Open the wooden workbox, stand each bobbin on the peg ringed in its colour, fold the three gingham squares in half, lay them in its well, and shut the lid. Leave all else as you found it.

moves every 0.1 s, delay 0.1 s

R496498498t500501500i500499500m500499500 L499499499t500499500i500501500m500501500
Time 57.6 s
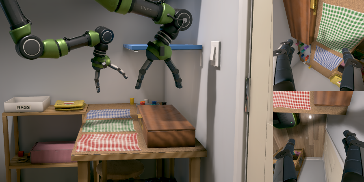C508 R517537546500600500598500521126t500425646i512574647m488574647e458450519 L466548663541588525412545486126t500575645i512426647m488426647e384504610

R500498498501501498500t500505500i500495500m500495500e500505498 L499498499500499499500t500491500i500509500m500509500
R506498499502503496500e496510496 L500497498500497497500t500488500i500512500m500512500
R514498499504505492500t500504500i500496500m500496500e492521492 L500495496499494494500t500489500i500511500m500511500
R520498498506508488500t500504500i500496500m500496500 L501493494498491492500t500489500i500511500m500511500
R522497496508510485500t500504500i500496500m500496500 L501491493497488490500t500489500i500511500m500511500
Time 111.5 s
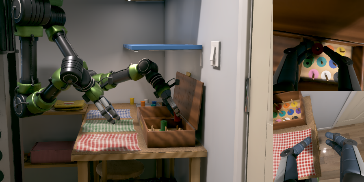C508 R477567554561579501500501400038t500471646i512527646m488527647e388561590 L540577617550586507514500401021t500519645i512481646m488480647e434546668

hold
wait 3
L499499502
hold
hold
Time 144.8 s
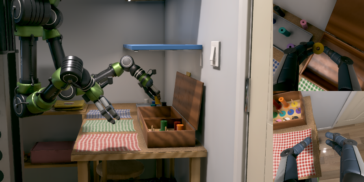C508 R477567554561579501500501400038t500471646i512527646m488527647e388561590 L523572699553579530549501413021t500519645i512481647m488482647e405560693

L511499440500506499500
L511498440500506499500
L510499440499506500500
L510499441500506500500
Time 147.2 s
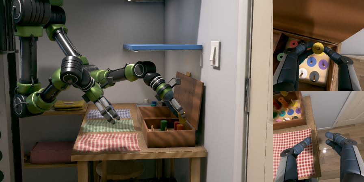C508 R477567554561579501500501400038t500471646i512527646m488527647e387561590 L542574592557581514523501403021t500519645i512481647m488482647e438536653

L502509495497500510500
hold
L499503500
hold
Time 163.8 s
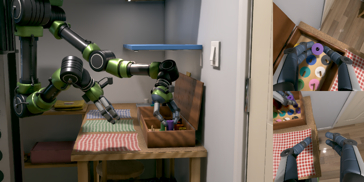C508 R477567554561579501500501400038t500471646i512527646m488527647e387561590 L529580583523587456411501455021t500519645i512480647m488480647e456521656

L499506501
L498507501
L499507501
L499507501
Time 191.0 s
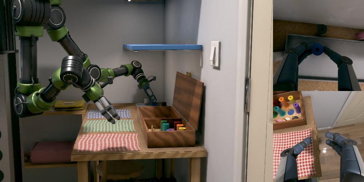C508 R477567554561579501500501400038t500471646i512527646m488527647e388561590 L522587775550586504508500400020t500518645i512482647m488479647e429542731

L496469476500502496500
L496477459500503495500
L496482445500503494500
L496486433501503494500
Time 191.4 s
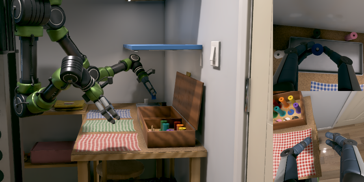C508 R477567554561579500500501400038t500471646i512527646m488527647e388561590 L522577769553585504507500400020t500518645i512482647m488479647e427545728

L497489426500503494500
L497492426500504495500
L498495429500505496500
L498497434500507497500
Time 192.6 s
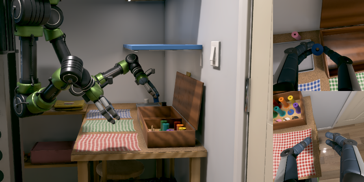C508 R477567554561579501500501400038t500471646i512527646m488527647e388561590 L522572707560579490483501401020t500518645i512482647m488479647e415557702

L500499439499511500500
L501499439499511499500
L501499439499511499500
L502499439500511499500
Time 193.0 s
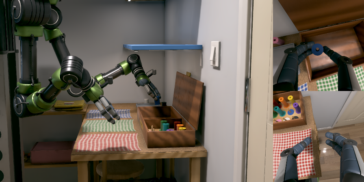C508 R477567554561579501500501400038t500471646i512527646m488527647e388561590 L522572688558579483472500404020t500518645i512482647m488479647e415558697

L502499439500511500500
L502499439500511500500
L502499439499511500500
L502499440499512499500
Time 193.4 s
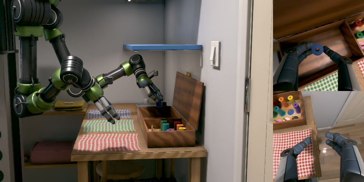C508 R477567554561579501500501400038t500471646i512527646m488527647e388561590 L523572671557579478462500407020t500518645i512482647m488479647e417557694

L503499440499513499500
L503499440500515500500
L503499440500516500500
L504499440500518500500
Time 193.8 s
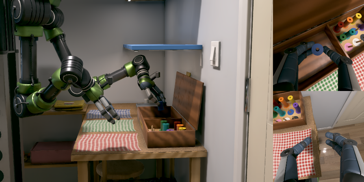C508 R477567554561579501500501400038t500471646i512527646m488527647e388561590 L524572650553579469449500414020t500518645i512482647m488479647e423555688

L503500440500518500500
L504500440500518500500
L504499440500518501500
L504499440500518500500
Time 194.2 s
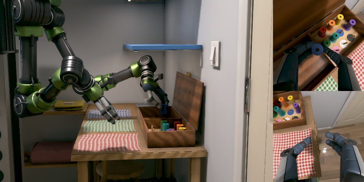C508 R477567554561579501500501400038t500471646i512527646m488527647e388561590 L526572631546579460433501425020t500518645i512482647m488479647e432550682

L504499440500519500500
L504500440500519500500
L504500441500518500500
L503500449500515501500
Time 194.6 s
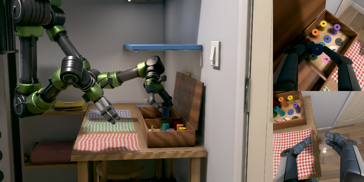C508 R477567554561579501500501400038t500471646i512527646m488527647e388561590 L527572614538580453421500438020t500518645i512482647m488479647e439545676

L502500459501512501500
L503503471503508502500
L503507480506504504500
L502509489508502504500
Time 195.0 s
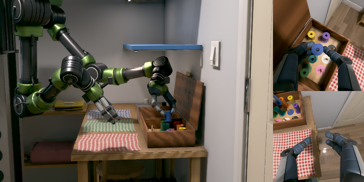C508 R477567554561579501500501400038t500471646i512527646m488527647e388561590 L529573599529581449413500451020t500518645i512482647m488479647e448535667

L500510494509501505500
L499507498
hold
hold
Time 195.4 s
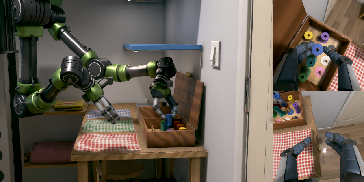C508 R477567554561579501500501400038t500471646i512527646m488527647e387561590 L529577597524586456412500452020t500518645i512482647m488479647e452530664

hold
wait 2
Lt500491497m500511496
hold
L499499502
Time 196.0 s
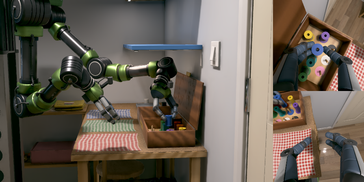C508 R477567554561579501500501400038t500471646i512527646m488527647e388561590 L529577597524587456412500452020t500518645i512482647m488480646e452530664

hold
hold
L498500501
L498502501
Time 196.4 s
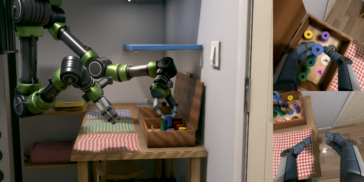C508 R477567554561579501500501400038t500471646i512527646m488527647e388561590 L529577597524587456412500452020t500518645i512482647m488480646e452530664

L497504500
L498506500
L498507500
L498507501
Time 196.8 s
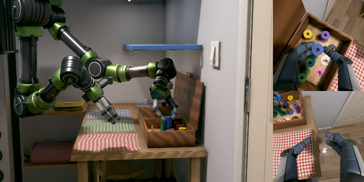C508 R477567554561579501500501400038t500471646i512527646m488527647e388561590 L529579597524587456412500452020t500518645i512482647m488480646e451531664

L499507501
L499507501
L499507501
L499507501
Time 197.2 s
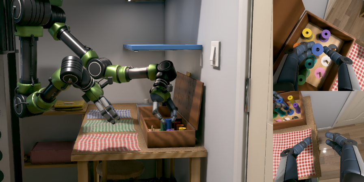C508 R477567554561579501500501400038t500471646i512527646m488527647e388561590 L529581597524587456412500452020t500518645i512482647m488480646e451531664

L499507501
L499507501
L499507501
L499507501
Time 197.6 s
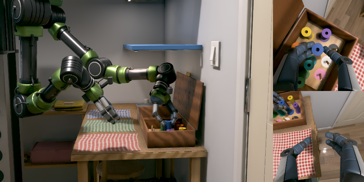C508 R477567554561579501500501400038t500471646i512527646m488527647e388561590 L529584597524587456412500452020t500519645i512482646m488480646e451531664

L499506501
L499504501
hold
hold
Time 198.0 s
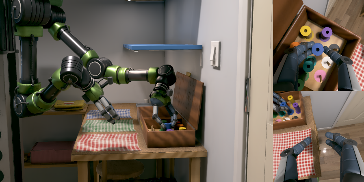C508 R477567554561579501500501400038t500471646i512527646m488527647e387561590 L529585597524587456412500452020t500519645i512482646m488480646e452531664

hold
Lt500492498i500507498m500508497
Lt500497499i500503499m500504499
Lt500501500i500499500m500499500
Lt500502500i500498500m500498500
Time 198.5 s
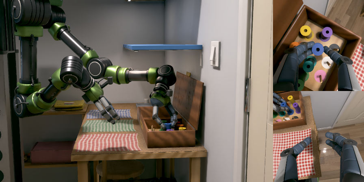C508 R477567554561579501500501400038t500471646i512527646m488527647e388561590 L529585597524587456412500452021t500520646i512482646m488480646e452530664

Lt500502500i500497500m500497500
Lt500503500i500496500m500496500
Lt500505500i500494500m500495500
Lm500498500
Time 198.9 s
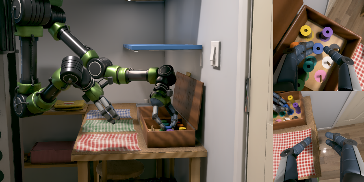C508 R477567554561579501500501400038t500471646i512527646m488527647e388561590 L529586597524587456412500452028t500523646i512478647m488476646e452530664

Li500497500m500499500
hold
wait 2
L498487502t500505500i500495500m500496500
L497476504500499500500
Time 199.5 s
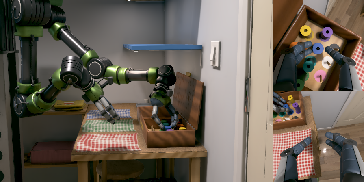C508 R477567554561579501500501400038t500471646i512527646m488527647e388561590 L529585597524587456412500452036t500527646i512474647m488474646e451531664

L496470512499495499500m500496500
L493472523497491498500
L491479540495487496500
L490485554494484495500
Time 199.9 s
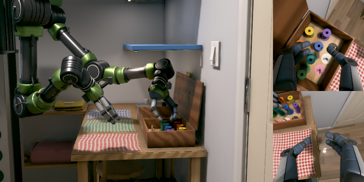C508 R477567554561579501500501400038t500471646i512527646m488527647e388561590 L528577601527586456415500447044t500531646i512470647m488470646e449534666

L489491564494483495500
L490495567495482496500
L491497567496484498500
L493499566498485499500
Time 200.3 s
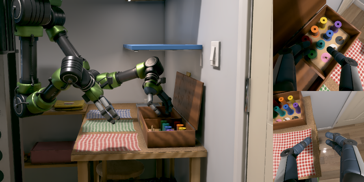C508 R477567554561579501500501400038t500471646i512527646m488527647e388561590 L525574619539582458426501433044t500531646i512470647m488470646e437546677

L494499566499486500500
L495500566500486500500
L496499567500486500500
L496499567500486500500
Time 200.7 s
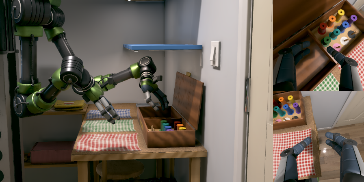C508 R477567554561579501500501400038t500471646i512527646m488527647e388561590 L524574642546581464439500421044t500531646i512470647m488470646e426553687

L497499568500486500500
L497500568501486500500
L498500569501486500500
L498500569501486500500
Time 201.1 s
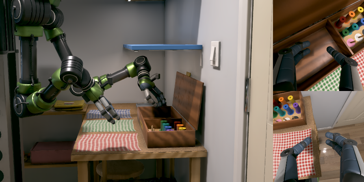C508 R477567554561579501500501400038t500471646i512527646m488527647e388561590 L523574661551581470449500414044t500531646i512470647m488470646e422555692

L499499569500486500500
L499499568500486500500
L500500568500486500500
L500500568501486500500
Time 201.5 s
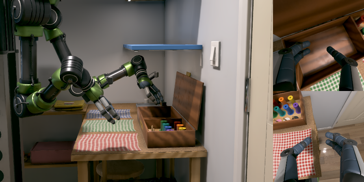C508 R477567554561579501500501400038t500471646i512527646m488527647e388561590 L523574685555581479464499407044t500531646i512470647m488470646e418557698

L500499567501487500500
L501499567501489501500
L502500567501491501500
L503501567501494502500
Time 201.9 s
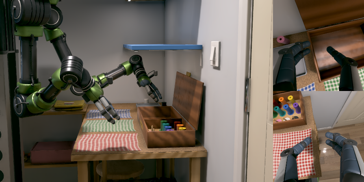C508 R477567554561579501500501400038t500471646i512527646m488527647e388561590 L523574703557581485475500403044t500531646i512470647m488470646e418556702

L504502567501496502500
L506502566501497503500
L507503566501497503500
L508504566501496503500
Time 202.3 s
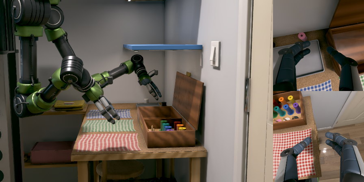C508 R477567554561579501500501400038t500471646i512527646m488527647e388561590 L525575726555583489480500402044t500531646i512470647m488470646e424552712

L509505567
L510506567501496502500
L511506566501497503500
L512507566501497503500
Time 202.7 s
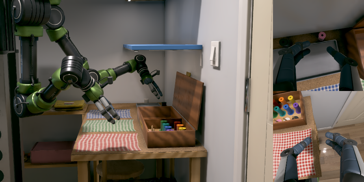C508 R477567554561579501500501400038t500471646i512527646m488527647e388561590 L528578747553584491484500401044t500531646i512470647m488470646e431545722

L513506566501497503500
L513507564501496503500
L512505556
L509504544
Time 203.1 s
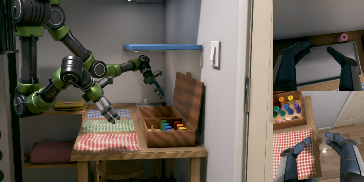C508 R477567554561579501500501400038t500471646i512527646m488527647e388561590 L532580765551586492486499401044t500531646i512470647m488470646e437537732

L505502528501498501500
hold
hold
hold
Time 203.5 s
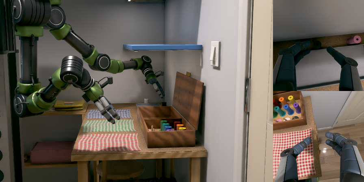C508 R477567554561579501500501400038t500471646i512527646m488527647e388561590 L534581774550586494488500401044t500531646i512470647m488470646e442527739

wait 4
L499499498
hold
hold
L499499498
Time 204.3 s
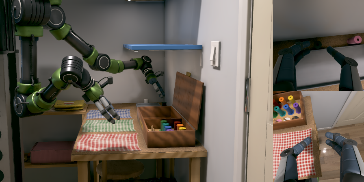C508 R477567554561579501500501400038t500471646i512527646m488527647e388561590 L534581774550587494488500401044t500531646i512470647m488470646e442527739

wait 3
L500502499
L502507499
L504514499
L505520499500501500500
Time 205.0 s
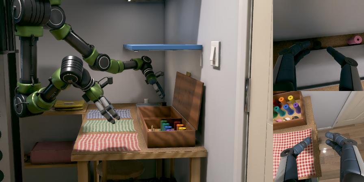C508 R477567554561579501500501400038t500471646i512527646m488527647e388561590 L535582774550587494488500401044t500531646i512470647m488470646e443527739

L506523499
L506524499
L505521499
L504516499
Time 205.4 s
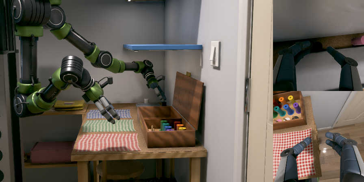C508 R477567554561579501500501400038t500471646i512527646m488527647e388561590 L537590774550587493487500401044t500531646i512470647m488470646e447521742

L502510498
hold
hold
L499499499
